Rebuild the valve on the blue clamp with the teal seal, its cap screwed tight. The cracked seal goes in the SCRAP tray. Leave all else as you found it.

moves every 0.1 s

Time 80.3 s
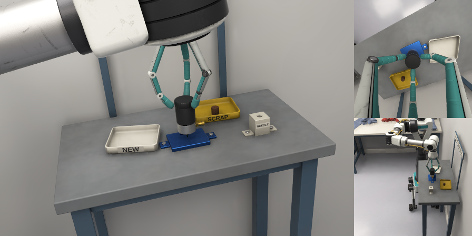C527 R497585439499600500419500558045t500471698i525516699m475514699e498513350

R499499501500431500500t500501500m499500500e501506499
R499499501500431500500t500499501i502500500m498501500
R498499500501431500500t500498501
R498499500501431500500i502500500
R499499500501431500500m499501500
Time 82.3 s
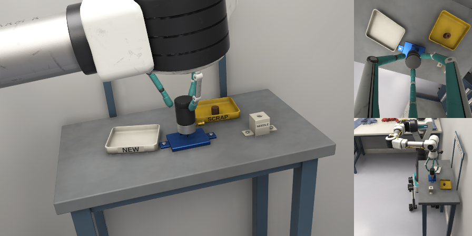C527 R497586439500600500600500508045t500471699i525515699m475515699e499521351

Rm504498500
Rt500503500i496498500m504498500
Rt500504500i501500500
Rt500510498i486491496m513492496
Rt500521493i471482489m528484489
Rt500529489i461476482m538478482
R498499501500503500500t500526491i464478484m535480485
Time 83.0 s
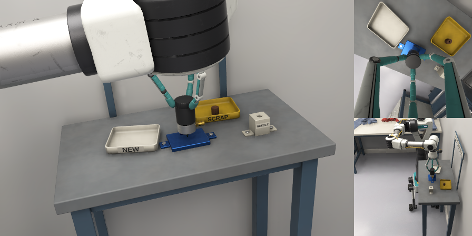C527 R497586439500600500598500518037t500476698i522514699m479512699e499521351

R498498501500521500500i465478484m534481485
R499498501500542500500
R499498501500559500500
R499499501500566500500e500495499
R499499501500569500500
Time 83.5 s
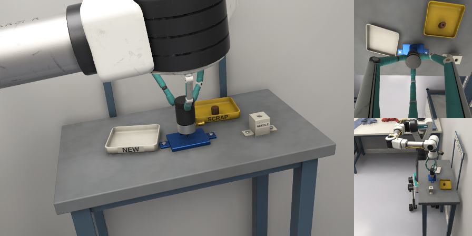C527 R497586439500600500593500463037t500476698i522514699m479513699e499521351

R499499501499570500500
R499498501500570500500
R499498501500569500500
R499499500500569500500
R499499500500569500500
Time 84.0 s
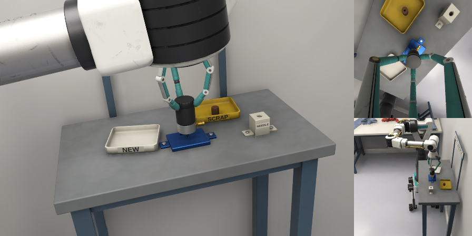C527 R497586439500600500521500402037t500476698i522514699m479513699e499519350

R499499500499569500500
R499498500499569500500
R499498500499570500500e499493499
R499499500500570500500
R498499500500570500500
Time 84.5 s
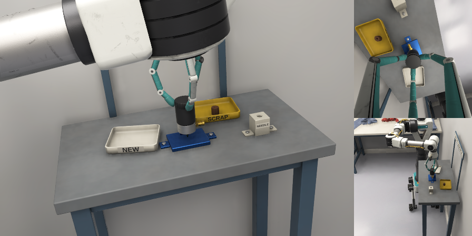C527 R497586439499600500431499428037t500476698i522513699m479512699e498517351

R498498500500569500500
R498498500499569500500
R498498500499569500500
R498499500499569500500
R498499499500569500500
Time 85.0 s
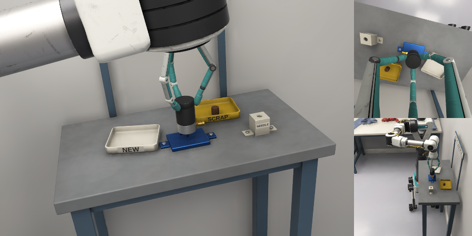C527 R497586439500600500402500518037t500476698i522513699m479512699e498515350

R498498500500569500500
R498498500500570500500e499492499
R497498500499570500500
R497498500499566500500t500520494i472484489m527485490
R497498500500546500500t500507498i490494497m509495497
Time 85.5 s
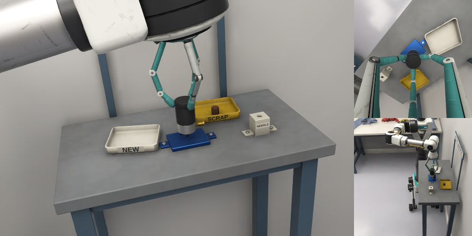C527 R497586439499600500460500591037t500476698i522514699m479513699e498512350

R497498500500521500500t500499500i501500500m499500500
R497499500500486500500t500499500i501500500m499500500
R498499501500458500500t500498500i502501500m499501500
R498499501500439500500t500498500i502501500m500501500
R499499501500432500500t500497500i503501500m500502500
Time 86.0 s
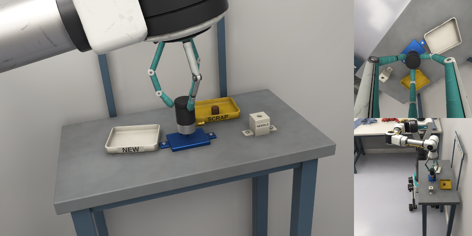C527 R497586439499600500445500583044t500472698i524515699m475514699e498512350

R499499501500429500500
R499499501500429500500t500500499
R499499501500429500500t500499500m498501500e501506499
R499499501500429500500t500498501i501500500
R499499501501429500500m498501500
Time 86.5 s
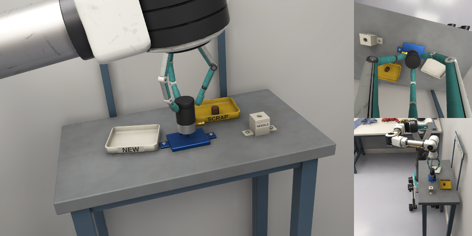C527 R497586439499600500400499509048t500470698i526516699m474515699e498515351

R498499500501429500500
R498499500501429500500
R498499500500429500500
R499499501500429499500
R499499501500429499500e500503500
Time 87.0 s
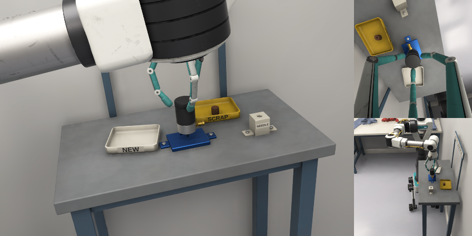C527 R497586439499600500448499415050t500469699i527516699m473516699e499518351

R499499500500429500500
R498499500500429500500
R498500501500429500500
R499499501500429500500
R499499501500429500500
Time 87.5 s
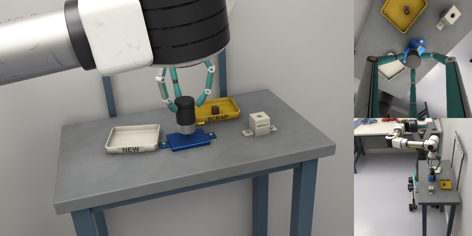C527 R497586439500600500544500410050t500469699i527516699m473516699e499519351

R499499500500429500500
R499499500500429501500
R499499500500428501500
R499499501500429500500
R498499501501432500500t500502500i498499500m502499500
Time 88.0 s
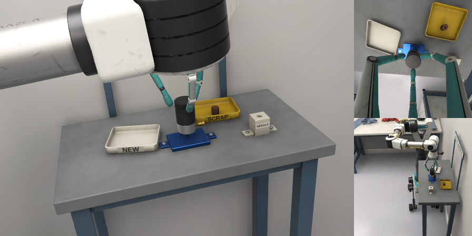C527 R497586439499600499599501490050t500469699i527516699m473516699e499522351

R498499501501450500500t500504500i496498500m504497500
R499499500500471500500
Rt500504500i496498500m504497500
R499499501t500499500i500499500m501500500
R498499501500499500500t500508498i489493497m511494497
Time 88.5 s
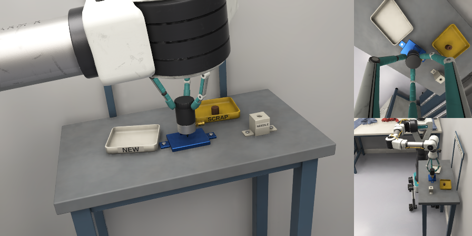C527 R497586439500600500594500534042t500473699i524514700m476513699e499522351

Rt500520494i474485491m525486491
Rt500530489i461478482m538479482
Ri462478482m539479482
R499498501500512500500m538479483e500496499
R499498501500534500500t500527491
R499498501500555500500
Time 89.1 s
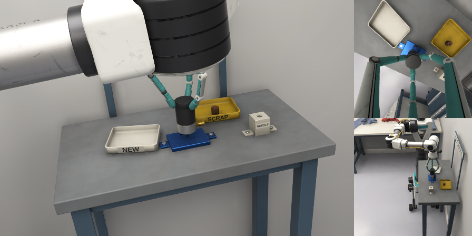C527 R497586439499600500599500515037t500476698i522513699m478512699e499521351

R499498501499567500500
R499498501499571500500
R499498500499572500500
R499498500500572500500
R499498500500572499500
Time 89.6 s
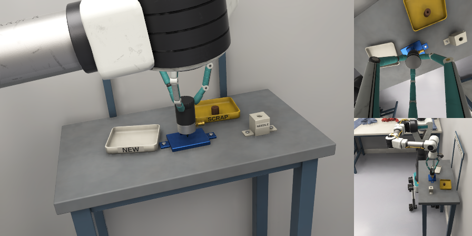C527 R497586439499600500566500425037t500476698i522513699m478512699e499520351

R499498500500572499500
R499498500500572500500
R499498500500572500500i461479483e499493500
R499498500500572500500
R498498500499573500500
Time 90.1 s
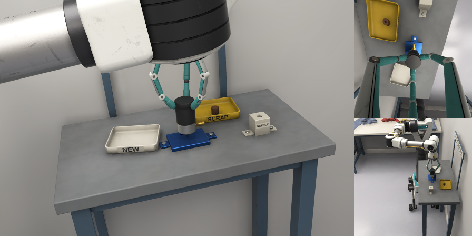C527 R497586439500600500471500404037t500476698i522513699m478512699e499518350

R498498500499573500500
R498498500500573500500
R498498500500572500500i461480483m539480483
R498498499500572500500
R498498500499572500500
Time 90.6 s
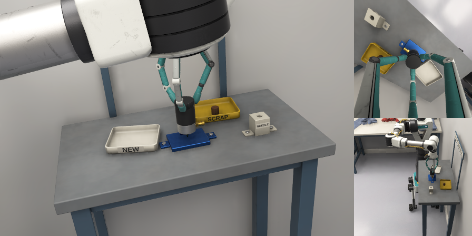C527 R497586439499600500403500476037t500476698i522513699m478512699e498516350

R498498500499569500500
R497498500499563500500
R497498500500555500500e499493499
R497498499500547500500i459483482m536477483
R497498499500539500500
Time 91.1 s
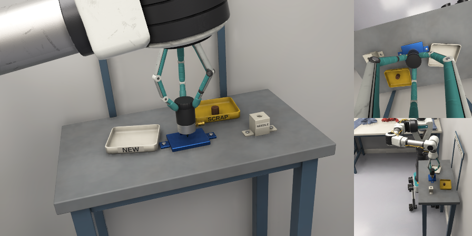C527 R498586439500600500416500554037t500476698i525509699m482515699e498514350

R496498499499533500500i456487482m532474484
R496498499499525500500t500526491i455489482m530473484
Ri453493482m527470484
Rt500525492i454496483m527467484
Ri454498483m525464484
